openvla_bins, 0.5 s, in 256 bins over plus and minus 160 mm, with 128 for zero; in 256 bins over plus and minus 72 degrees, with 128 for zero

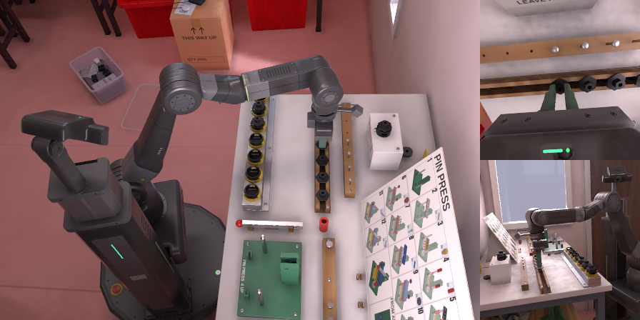R 242 -58 1355, 11 56 82, -9 83 -55, 16. Base. Camera 1155, -11 -56 -82

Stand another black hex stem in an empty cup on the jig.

119 113 108 129 131 133 0 128 128 128
